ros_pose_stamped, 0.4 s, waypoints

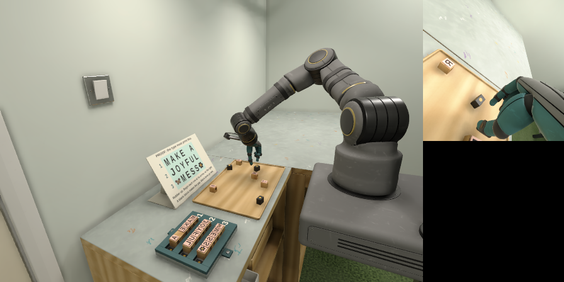R 416 -229 67, 0 1 -100, -25 -97 -1, 18, tips 13 18 104, 13 62 105, 5 36 62. Base. Camera 126 595 452, 49 -81 -31, -87 -49 -7
pose: {position: {x: 0.4157, y: -0.2286, z: 0.0667}, orientation: {x: -0.992, y: 0.124, z: 0.001, w: 0.005}}
gripper: {position: 0.0185}
thumb: {thumb_x: 0.0133, thumb_y: 0.0179, thumb_z: 0.1044}
index: {index_x: 0.0130, index_y: 0.0618, index_z: 0.1049}
middle: {middle_x: 0.0053, middle_y: 0.0363, middle_z: 0.0621}
base: {forward: 0.0000, left: 0.0000, turn_left: 0.000}

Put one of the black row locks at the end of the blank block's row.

pose: {position: {x: 0.4186, y: -0.2665, z: 0.0521}, orientation: {x: -0.981, y: 0.193, z: 0.000, w: -0.002}}
gripper: {position: 0.0186}
thumb: {thumb_x: 0.0134, thumb_y: 0.0177, thumb_z: 0.1044}
index: {index_x: 0.0130, index_y: 0.0608, index_z: 0.1049}
middle: {middle_x: 0.0053, middle_y: 0.0365, middle_z: 0.0614}
base: {forward: -0.0001, left: 0.0001, turn_left: 0.000}
